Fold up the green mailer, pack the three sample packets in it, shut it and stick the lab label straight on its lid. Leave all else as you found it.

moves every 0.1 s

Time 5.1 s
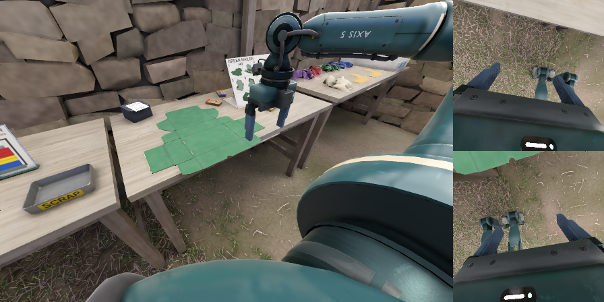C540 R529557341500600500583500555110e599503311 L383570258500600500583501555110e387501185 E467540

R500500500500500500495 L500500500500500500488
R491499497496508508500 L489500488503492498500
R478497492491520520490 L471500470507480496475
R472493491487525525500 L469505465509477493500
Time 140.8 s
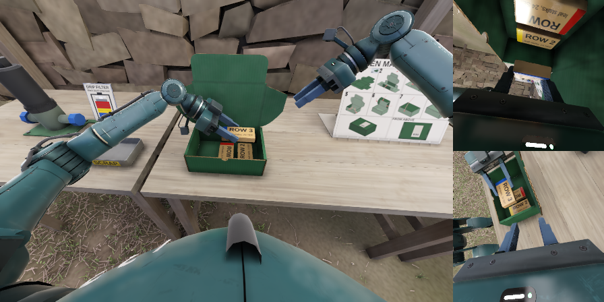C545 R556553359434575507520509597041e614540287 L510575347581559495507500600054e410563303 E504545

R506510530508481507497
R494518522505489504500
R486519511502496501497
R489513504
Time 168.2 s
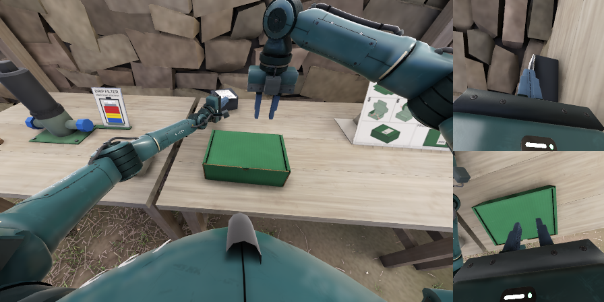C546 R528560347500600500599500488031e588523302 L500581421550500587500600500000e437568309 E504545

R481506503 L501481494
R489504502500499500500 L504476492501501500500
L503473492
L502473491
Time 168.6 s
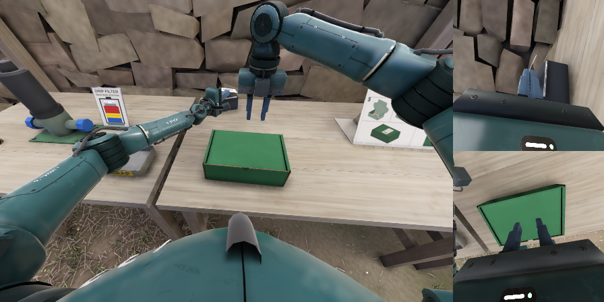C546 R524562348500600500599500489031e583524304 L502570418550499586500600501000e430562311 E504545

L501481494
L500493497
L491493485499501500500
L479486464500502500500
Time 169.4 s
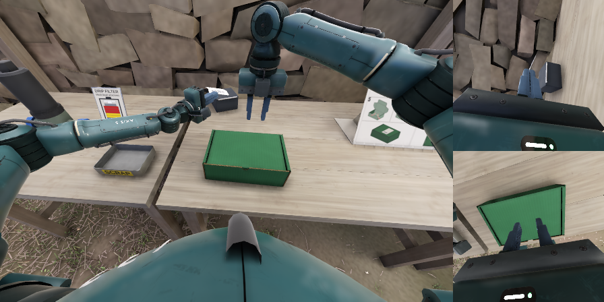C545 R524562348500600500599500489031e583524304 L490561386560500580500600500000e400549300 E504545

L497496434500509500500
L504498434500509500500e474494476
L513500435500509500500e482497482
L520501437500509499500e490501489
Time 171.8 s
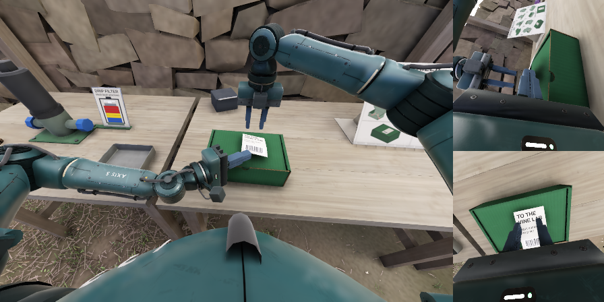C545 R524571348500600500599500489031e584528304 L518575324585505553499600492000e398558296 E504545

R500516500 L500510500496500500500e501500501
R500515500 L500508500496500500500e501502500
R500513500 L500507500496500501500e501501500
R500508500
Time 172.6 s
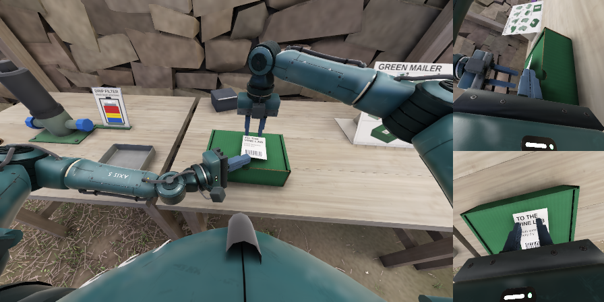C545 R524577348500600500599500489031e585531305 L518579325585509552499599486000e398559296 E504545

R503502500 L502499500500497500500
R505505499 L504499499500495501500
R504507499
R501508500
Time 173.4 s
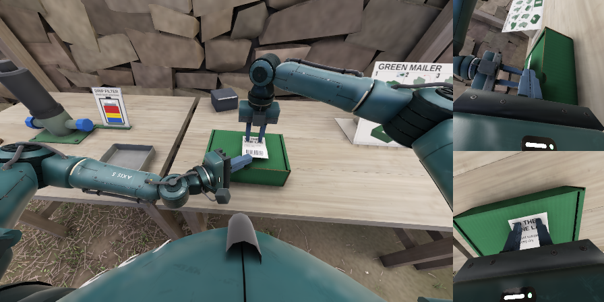C545 R526583348500600501599500489030e586534304 L518579325582509556498599486000e400559298 E504545

R500514500
hold
hold
L500499500500500500510
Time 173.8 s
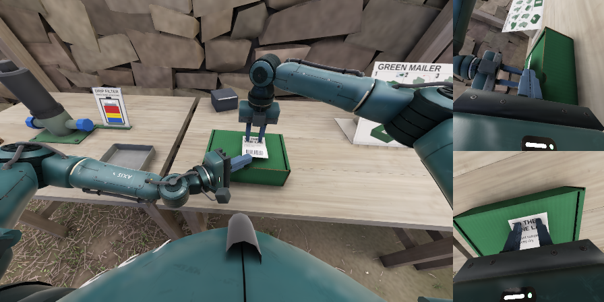C545 R526583348500600501599500489030e587534305 L519579325582509556498599486000e400559298 E504545

L500497500500500500514
L500496500
L500496500
L498497498
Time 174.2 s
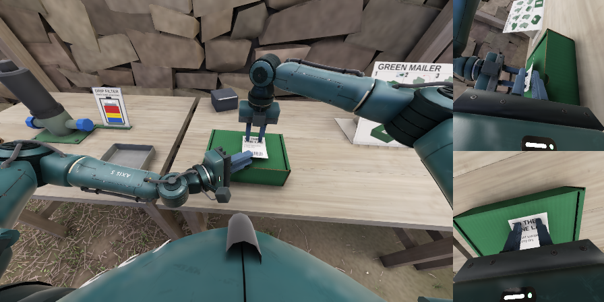C545 R526583348500600501599500489030e587534305 L518577324582509556498599486014e400558299 E504545

L494498498
L487498493
R500512500 L479497489
R500504500 L473495488501500499500
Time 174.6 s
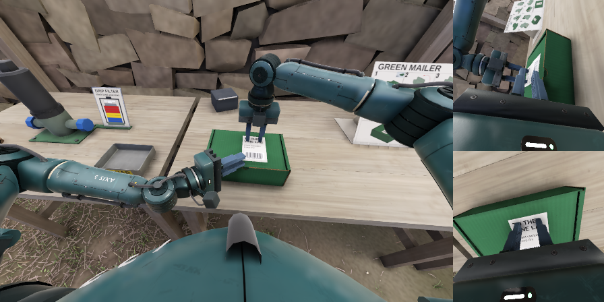C545 R526583348500600501599500489030e587534304 L512575320582509556498599486014e395557294 E504545

R500495497 L468492490e468487470
R499490485 L459490496502500500500
R497489474 L452489500504500500500
R497499477 L451492502504500499500
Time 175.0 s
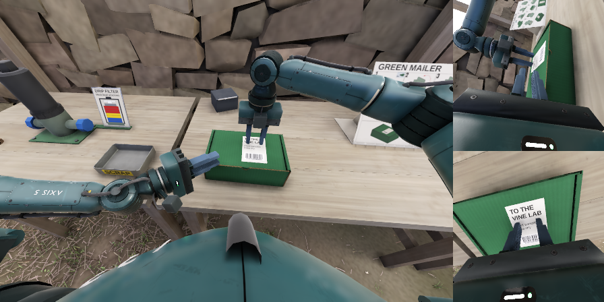C545 R525580340500600500599500489031e589533303 L493571318582506557499600491014e379551275 E504545

R499509487 L454494504
R500515494500500500500 L461497504501500500500
R500516498 L468498503501500500500
R500513500 L480499502501500500500
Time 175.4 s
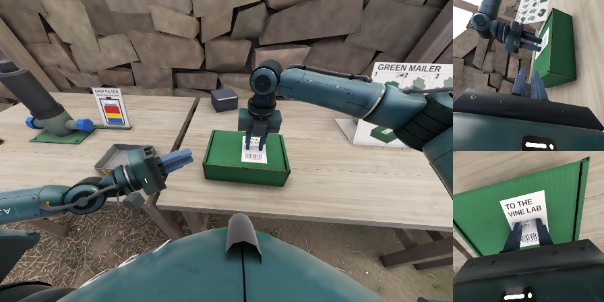C545 R525584339500600502599500489030e591535303 L477570319582505557499600493014e370543255 E504545

L492500502
R500506500 L499501502
R500496499
R499490489 L500500501
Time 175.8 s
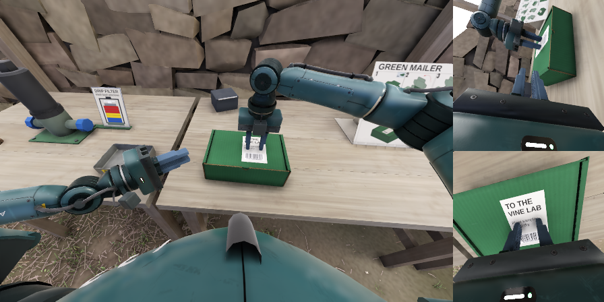C546 R525582337500600500599500489031e591534302 L476570319582505557499600493014e370542253 E504545

R497488476
R497497475
R498508484
R499515492
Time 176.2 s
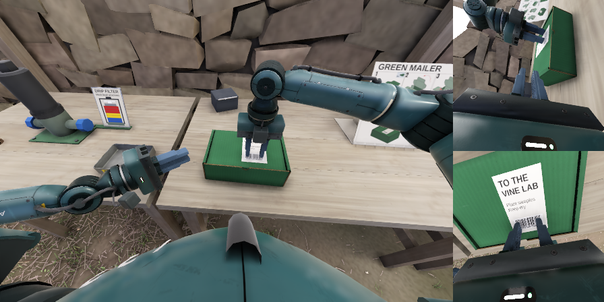C545 R524583329500600500599500489031e593534302 L476570319582505557499600493014e370542253 E504545

R500517497
R500512500
hold
hold
hold
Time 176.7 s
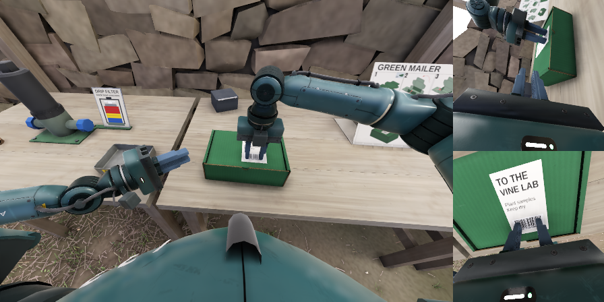C545 R524584329500600502599500489030e593536302 L476570319582504557499600493014e370542253 E504545

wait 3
L500501502
hold
hold
R501501500e500497500
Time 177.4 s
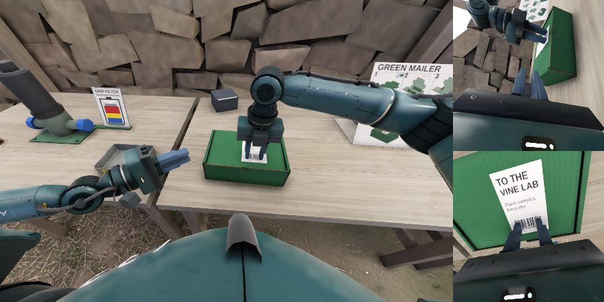C545 R524584329500600502599500489030e593536302 L476570319582504557499600493014e370542254 E504545

R501488499498500500508e499490500
R505467497e502483498
R510451493500500500514e508476494
R519449487 L500499500
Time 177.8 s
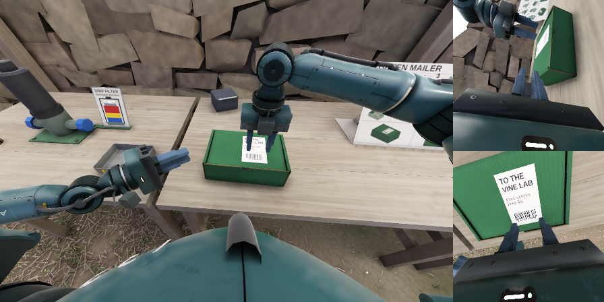C545 R526572327500600500599500489047e595529300 L476570319582504557499600493014e370542253 E504545

R528456482500500499513e523475483
R535463477e530472475
R537468475e532474470
R531476478e527485474
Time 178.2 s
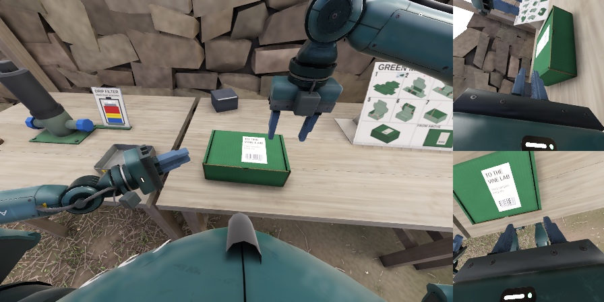C545 R540555318500600501599500489060e607518290 L476570319582504557499600493014e370542253 E504545

R523484484499500500500e520490479
R513492492e510493488
hold
hold
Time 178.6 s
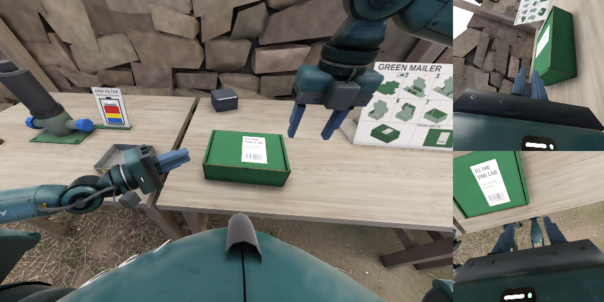C545 R546550313500600500599500489060e612515284 L476570319582504557499600493014e370542253 E504545

hold
hold
hold
hold
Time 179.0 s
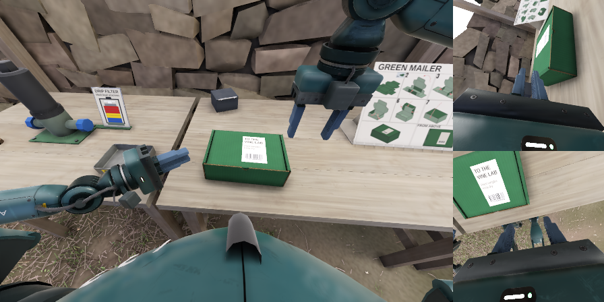C545 R546550314500600500599500489060e612515285 L476570319582505557499600493014e370542253 E504545

hold
hold
hold
hold
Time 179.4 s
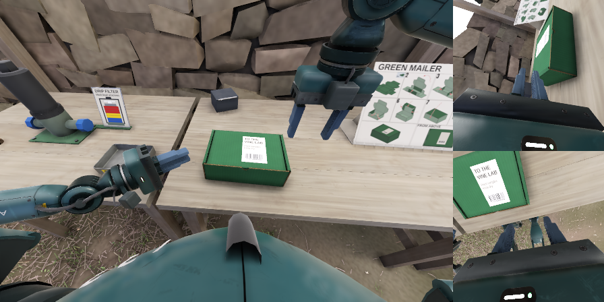C545 R546550314500600500599500489060e612515285 L476570319582505557499600493014e370542253 E504545

done
